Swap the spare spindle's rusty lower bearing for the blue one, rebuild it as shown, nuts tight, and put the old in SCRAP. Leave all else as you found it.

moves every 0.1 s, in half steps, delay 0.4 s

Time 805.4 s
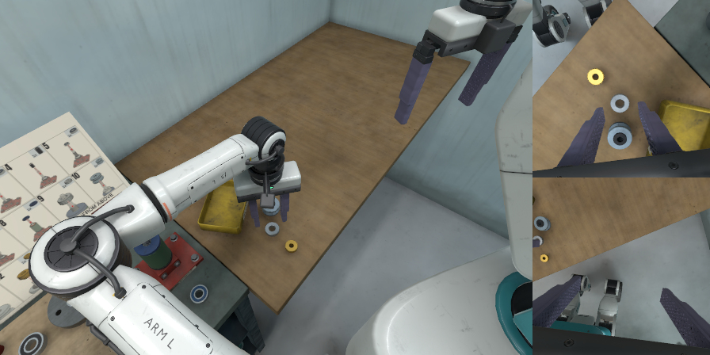C551 R569590358500600500595500531128e635536323 L490648339500600500400500492054e439575282

L431432475500566500500
L423442472498568502500
L417452473498568502500
L412460471498568500500e485494451
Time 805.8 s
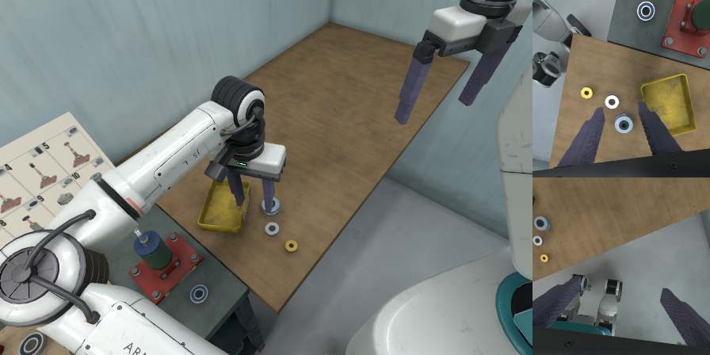C551 R569590358500600500595500531128e635536323 L482630336500600500407500536054e437572276

L408470470500568500500e486488445
L406476468500568502500e486496447
L408486470500566502500e489500457
L419496473498566502500e492502463
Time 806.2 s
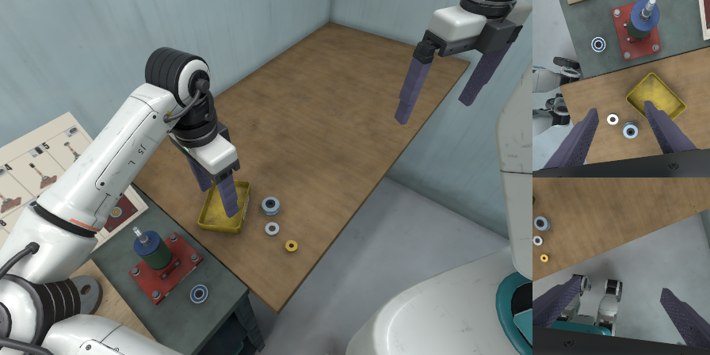C551 R569590358500600500595500531128e635536323 L465616330500600500437500578074e432573266

L429504477498568502500e493508473
L438508481500568502500
L450516483500568502500
L464526488500568502500
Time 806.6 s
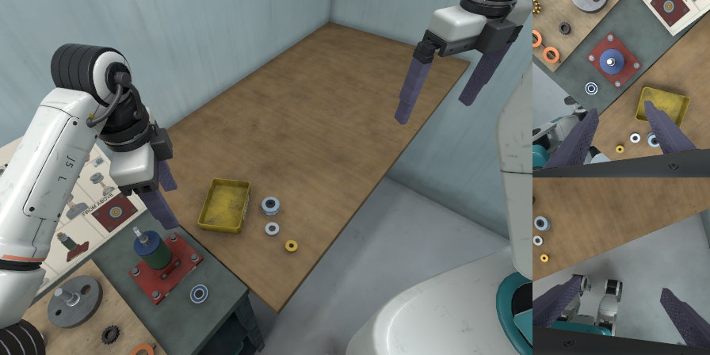C551 R569590358500600500595500531128e635536323 L444611323501600500484500599074e429572255

L479536494500560500500
L494548499500546500500
L498564500500528502500
L500578500500512502500
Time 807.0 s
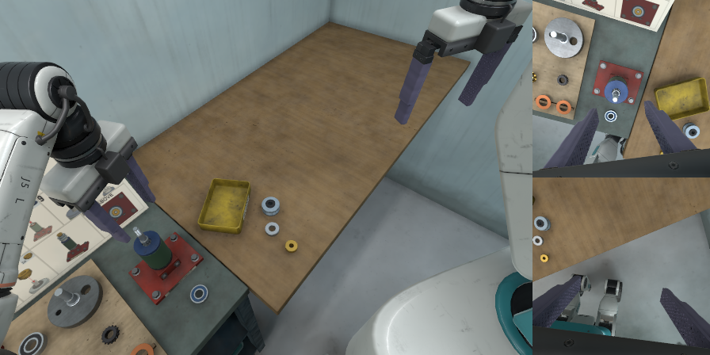C551 R569590358500600500595500531128e635536323 L429614318500600500542500591074e427576248

L500580500e494522485
L500574500e497514486
L502558500e497514490
L500540500
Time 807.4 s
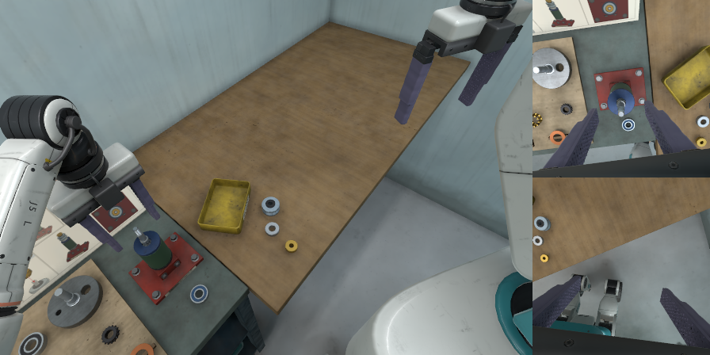C551 R569590358500600500595500531128e635536323 L428624317500600500566500575074e426580246

L500522500500500500460
L500508500500500500460
L500502500500500500460
L500500500500500500460
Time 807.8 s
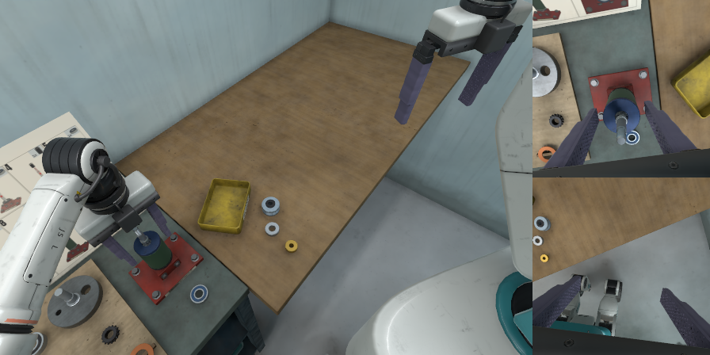C551 R569590358500600500595500531128e635536323 L428640317500600500567500574074e425585243

L500500500500500500490
L500500500500500500490
L500500500500500500490
hold
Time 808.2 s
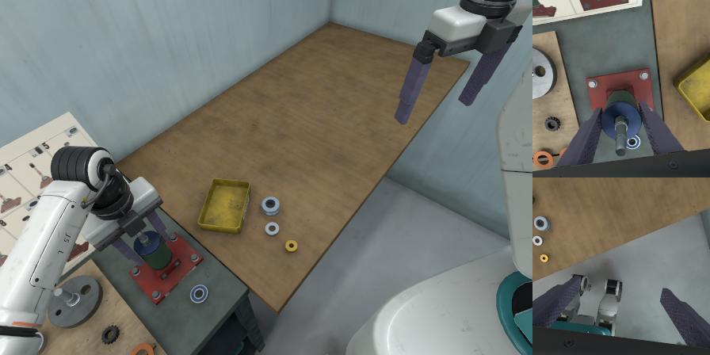C551 R569590358500600500595500531128e635536323 L428643317500600500567500574054e425586243

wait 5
L500502500
hold
hold
L500486500
L500466498
L502436500
L502416500
L502412500
L500414500
L500418500e510466517
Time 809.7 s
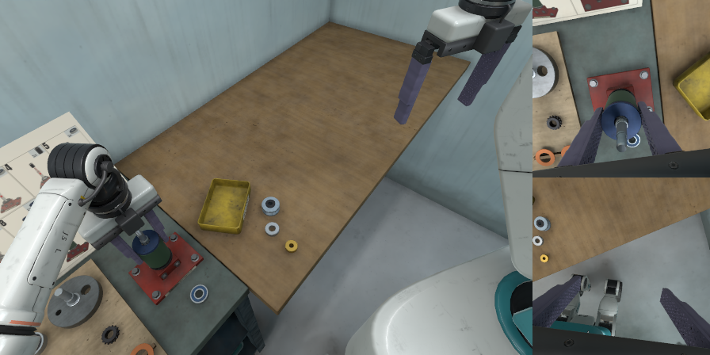C551 R569590358500600500595500531128e635536323 L428638317500600500567500574054e425584244

L500422502e512464515
L502430500e511464513
L504440502e513462509
L515456506e513464509
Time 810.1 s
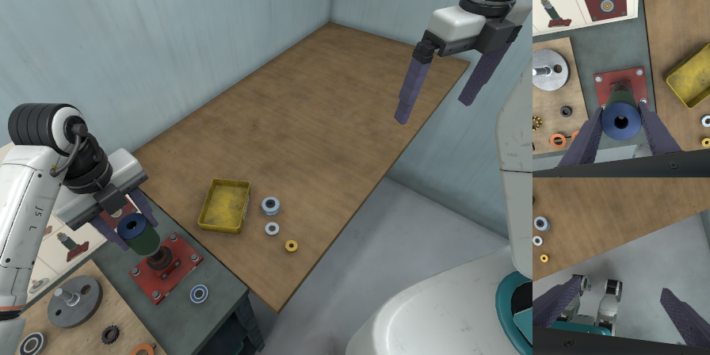C551 R569590358500600500595500531128e635536323 L428622317500600500567500574054e426580246

L530468513e515464510
L544478519e517464512
L557484524e518468518
L568490529e517472526
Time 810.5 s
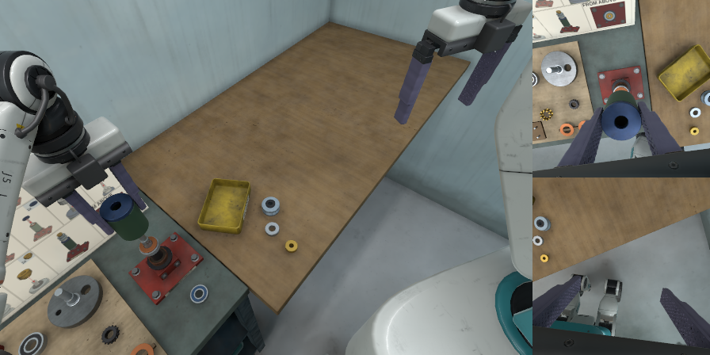C551 R569590358500600500595500531128e635536323 L428607317500600500567500574054e428572249

L578492534e518476534
L589498539e522476540
L595504540e527476543
L595510540e529480547
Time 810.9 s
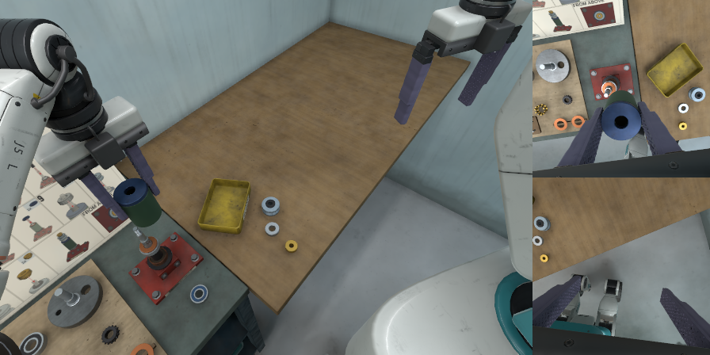C551 R569590358500600500595500531128e635536323 L437602321500600500567500574054e432564252

L595514540e531482549
L593520540e532484551
L593526538e534488553
L591534538e538492552
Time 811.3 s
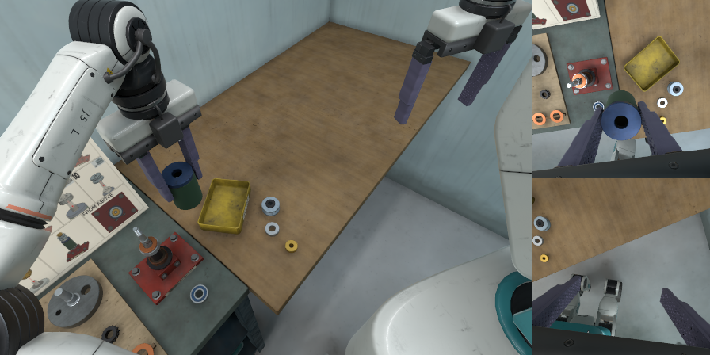C551 R569590358500600500595500531128e635536323 L456603330499600500567501574054e437559261

L587540539e540496554
L582546535e538502552
L578554534e534516555
L570564531
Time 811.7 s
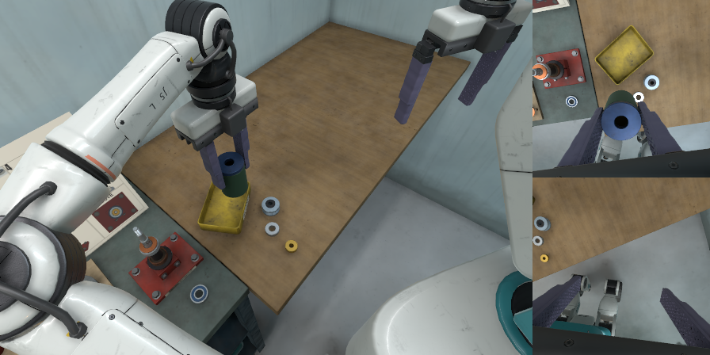C551 R569590358500600500595500531128e635536323 L477608339499600500567501574054e444555273

L561572528
L551582523
L540588518
L525590511
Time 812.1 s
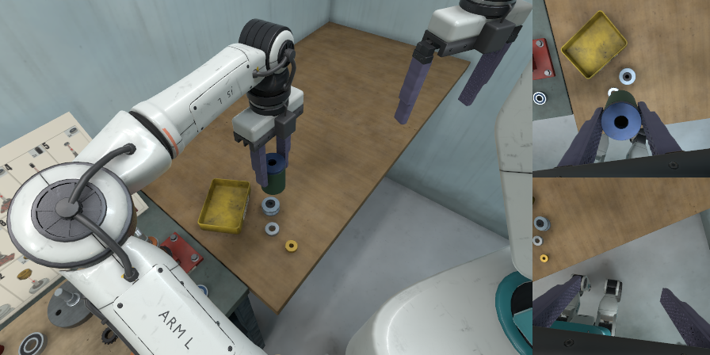C551 R569590358500600500595500531128e635536323 L496619347499600500567501574054e453556286

L515586506e506532521
L506566503e503522514
L500544500
L498528500
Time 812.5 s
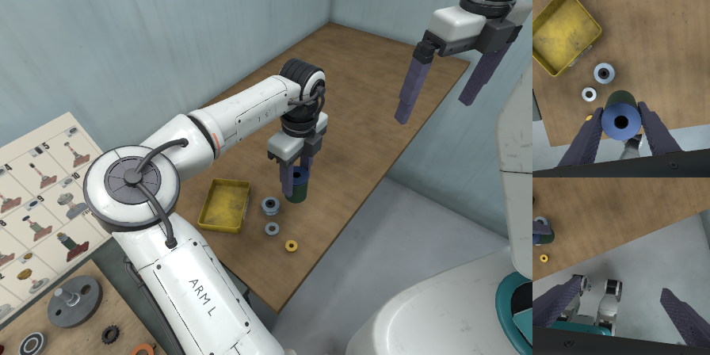C551 R569590358500600500595500531128e635536323 L509641353500600500567500574054e459566298

L500518498
L500506500
hold
hold
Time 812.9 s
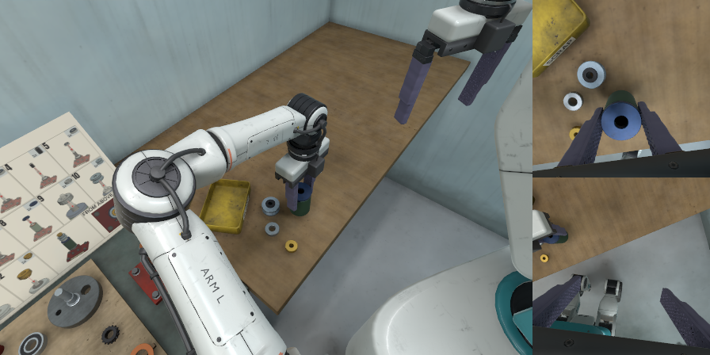C551 R569590358500600500595500531128e635536323 L510654353500600500567500574054e460570300

L500502500500500500518
hold
hold
hold
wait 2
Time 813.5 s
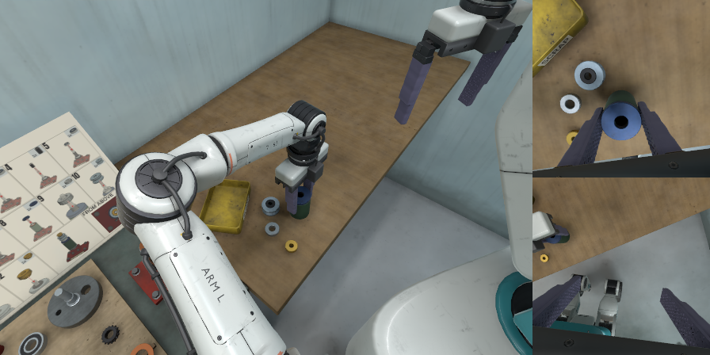C551 R569590358500600500595500531128e635536323 L510657353500600500567500574054e459571301

L500498498
L500482500
L498460500
L496432498
L494412497
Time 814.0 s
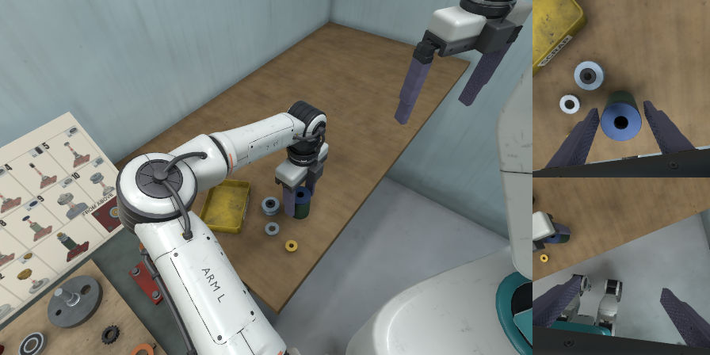C551 R569590358500600500595500531128e635536323 L510657353500600500567500574072e459571301

L479404490e491458469
L462404484500500500488e482458460
L443412476e471468453
L430424469e462478448
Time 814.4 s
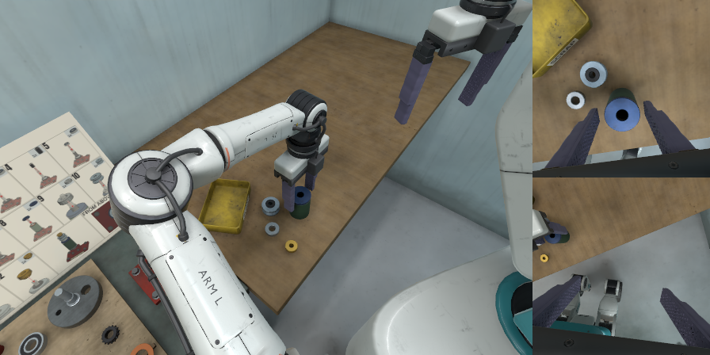C551 R569590358500600500595500531128e635536323 L509646353500600500567500574072e459566298

L420436466e458486444
L414446463
L409458460
L405466460
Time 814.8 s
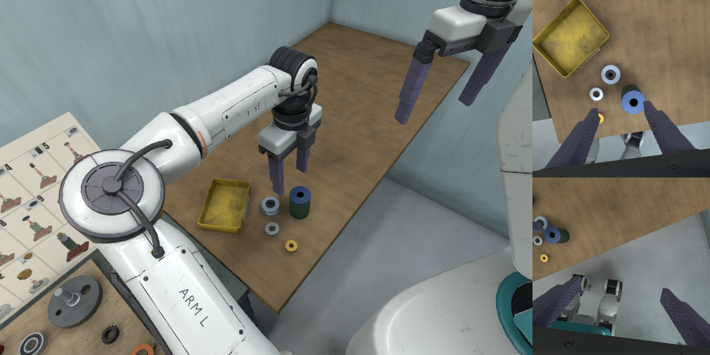C551 R569590358500600500595500531128e635536323 L501627350500600501567499574072e455559290

L403472460
L403478458e465510441
L401484458e470512443
L401490456e470520447
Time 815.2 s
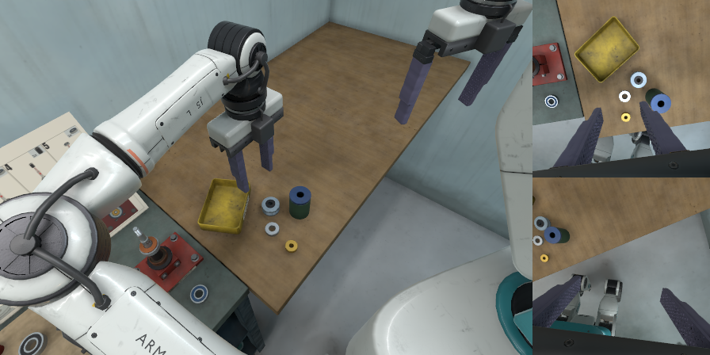C551 R569590358500600500595500531128e635536323 L482615341500600501567499574060e444558277

L401496456e472526449
L401500460e477526454
L414506465e482524462
L428512470
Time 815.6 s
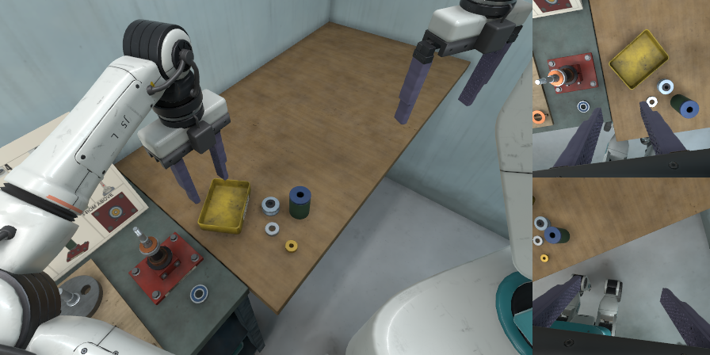C551 R569590358500600500595500531128e635536323 L461610332500600501567499574060e436561263

L439518472
L447524478
L464534486
L483544494
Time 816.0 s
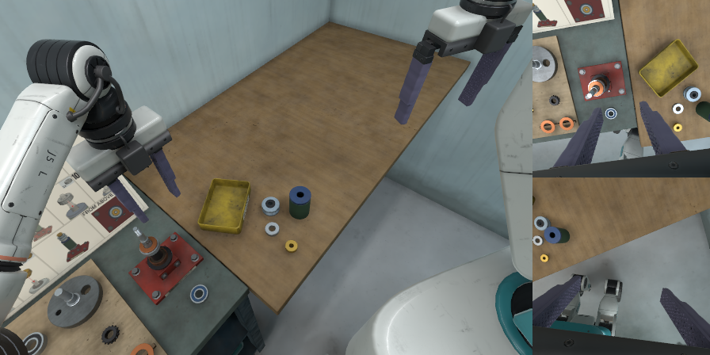C551 R569590358500600500595500531128e635536323 L440610323501600501567499574060e430567252

L496558498
L500568500
L500574500
L500574500e495518488
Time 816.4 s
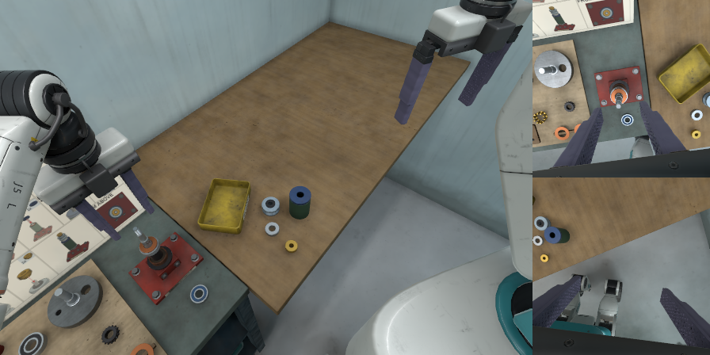C551 R569590358500600500595500531128e635536323 L428615318500600500567499574060e428573247

L500556500
L500534500
L500516500
hold
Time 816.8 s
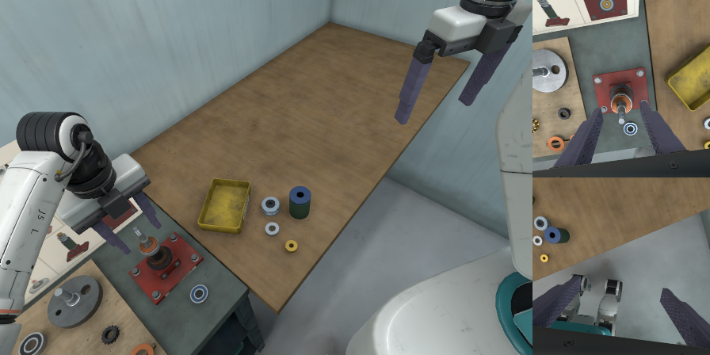C551 R569590358500600500595500531128e635536323 L428630317500600500567500574060e426579244

hold
L500500500500500500460
L500500500500500500460
L500500500500500500460
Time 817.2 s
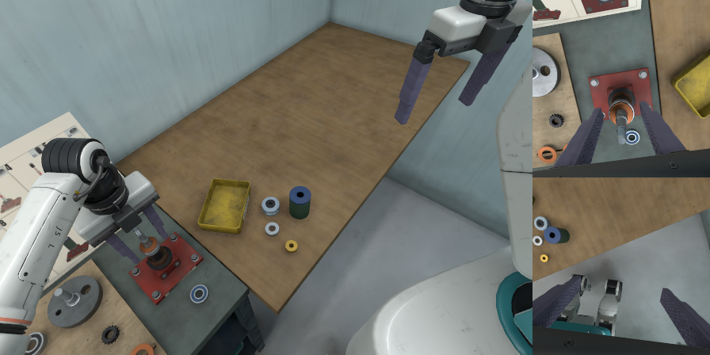C551 R569590358500600500595500531128e635536323 L428639317500600500567500574060e425581243

L500500500500500500460
L500500500500500500490
L500500500500500500490
L500500500500500500490
hold
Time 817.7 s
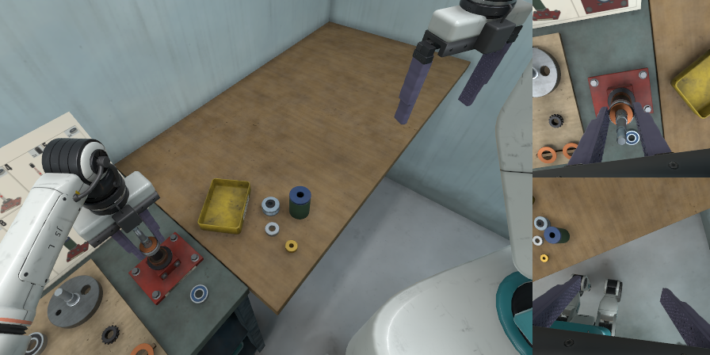C551 R569590358500600500595500531128e635536323 L428639317500600500567500574039e425581243

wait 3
L500486500
L502468500
L502452500
L502442500
L500436500
L500436500
L500440500
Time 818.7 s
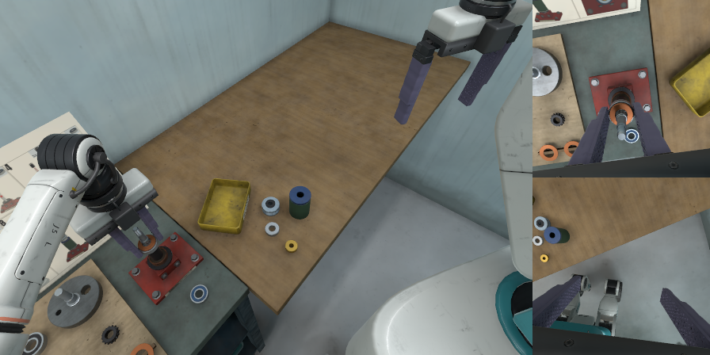C551 R569590358500600500595500531128e635536323 L428635317500600500567500574039e426580243

L502448500e509474509
L512460501
L526470501
L545480503
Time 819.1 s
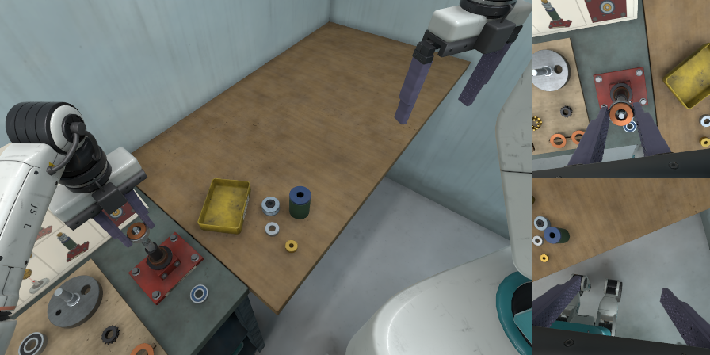C551 R569590358500600500595500531128e635536323 L428622317500600500567500574039e427576245

L559488504
L569496505
L579504506
L589516506e508484517
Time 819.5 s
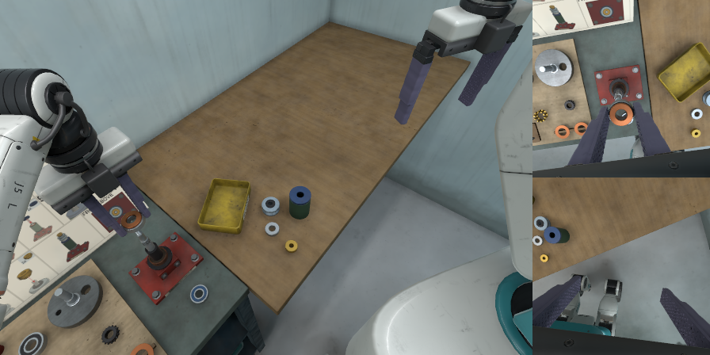C551 R569590358500600500595500531128e635536323 L431613317500600500567500574039e428571247

L595526506e510482521
L595538506e509488525
L591550506e509494529
L581562505e507500531
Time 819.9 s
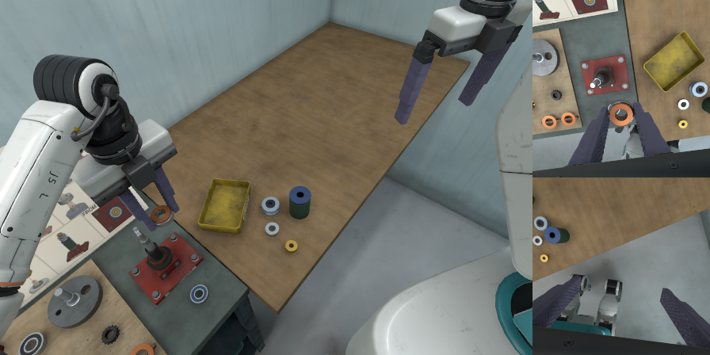C551 R569590358500600500595500531128e635536323 L448612319499600500567500574039e430568251

L573574504e506506534
L561582503e506508534
L551590505e506514536
L539596504e504520534
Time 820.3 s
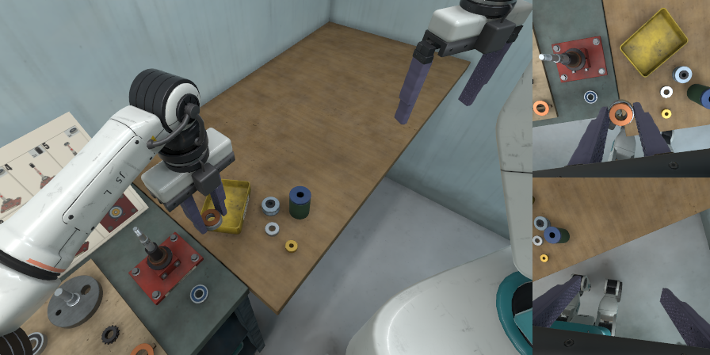C551 R569590358500600500595500531128e635536323 L467620320499600500567501574039e432566255

L528598503
L516592500
L508580499
L502560500
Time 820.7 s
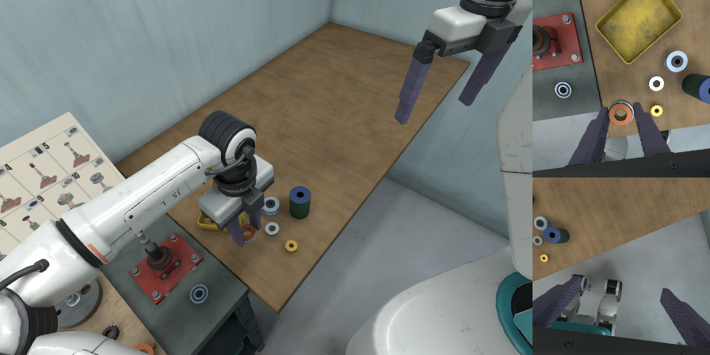C551 R569590358500600500595500531128e635536323 L481638321499600500567501574039e433567264

L500542500
L500528500
L500520500
Le502498504
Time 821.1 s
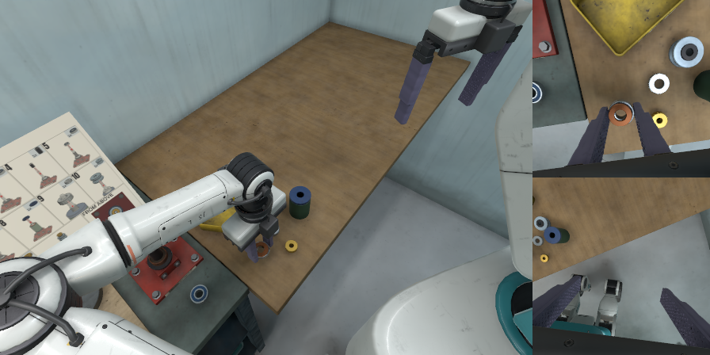C551 R569590358500600500595500531128e635536323 L485658321500600500567500574039e433574270

L500502500
hold
hold
L500500500
